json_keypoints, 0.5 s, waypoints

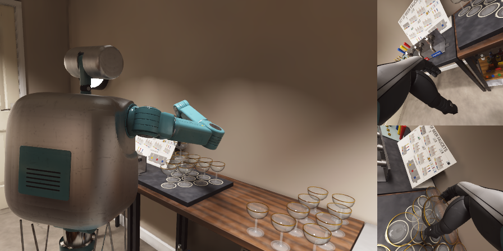R 585 -227 231, 0 1 -100, 100 9 0, 79, tips 14 1 124, 22 95 126, 4 95 125. L 347 115 91, 0 0 -100, -100 0 0, 88, tips 15 5 124, 21 -98 125, 4 -98 125. Base. Camera -773 -573 555, 96 22 -16, 23 -97 4
{"right": {"points": [585.6, -228.3, 351.4, 535.9, -231.7, 231.6, 634.4, -222.7, 231.2], "thumb": [14.2, 0.7, 124.5], "index": [21.9, 94.5, 125.6], "middle": [4.2, 94.9, 125.3]}, "left": {"points": [346.8, 114.7, 211.5, 292.8, 114.8, 91.5, 400.8, 114.9, 91.4], "thumb": [15.2, 4.8, 124.3], "index": [21.1, -98.2, 125.3], "middle": [4.2, -98.3, 125.2]}, "base": [0.0, 0.0, 0.000]}

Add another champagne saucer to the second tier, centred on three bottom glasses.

{"right": {"points": [584.7, -227.4, 351.1, 527.2, -232.3, 230.9, 642.8, -222.5, 231.2], "thumb": [15.1, -9.6, 123.4], "index": [21.0, 102.9, 125.6], "middle": [4.2, 103.5, 125.3]}, "left": {"points": [347.1, 114.8, 211.1, 293.0, 114.9, 91.1, 401.1, 114.9, 91.1], "thumb": [15.4, 5.0, 124.3], "index": [21.0, -98.3, 124.8], "middle": [4.2, -98.5, 125.2]}, "base": [0.1, -0.1, 0.000]}
